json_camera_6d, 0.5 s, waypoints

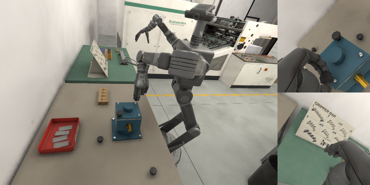R 35 -489 1268, -13 83 54, -99 -12 -5, 96, tips 15 -12 123, 21 106 124, 4 106 125, -13 107 122, -28 104 102. L -13 22 764, -13 83 55, 2 -55 84, 23, tips 15 -26 124, 23 -65 125, 6 -65 125, -10 -43 56, -22 -42 51. Base. Camera 641, 13 -83 -54
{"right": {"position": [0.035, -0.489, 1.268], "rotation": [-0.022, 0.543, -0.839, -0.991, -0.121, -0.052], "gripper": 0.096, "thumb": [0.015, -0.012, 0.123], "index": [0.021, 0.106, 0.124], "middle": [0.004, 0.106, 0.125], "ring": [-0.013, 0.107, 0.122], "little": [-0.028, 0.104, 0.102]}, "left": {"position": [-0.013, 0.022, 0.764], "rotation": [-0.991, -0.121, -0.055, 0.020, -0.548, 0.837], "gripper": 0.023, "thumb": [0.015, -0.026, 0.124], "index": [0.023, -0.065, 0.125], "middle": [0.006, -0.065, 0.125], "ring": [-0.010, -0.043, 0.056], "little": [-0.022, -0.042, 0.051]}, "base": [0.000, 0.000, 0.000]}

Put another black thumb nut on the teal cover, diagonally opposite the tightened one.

{"right": {"position": [0.035, -0.488, 1.268], "rotation": [-0.023, 0.543, -0.839, -0.991, -0.121, -0.052], "gripper": 0.096, "thumb": [0.015, -0.012, 0.123], "index": [0.021, 0.106, 0.124], "middle": [0.004, 0.106, 0.125], "ring": [-0.013, 0.107, 0.122], "little": [-0.028, 0.104, 0.102]}, "left": {"position": [-0.014, 0.029, 0.767], "rotation": [-0.992, -0.118, -0.053, 0.021, -0.548, 0.836], "gripper": 0.009, "thumb": [0.017, -0.047, 0.117], "index": [0.022, -0.055, 0.122], "middle": [0.006, -0.055, 0.121], "ring": [-0.010, -0.043, 0.056], "little": [-0.021, -0.041, 0.051]}, "base": [-0.001, -0.001, 0.000]}
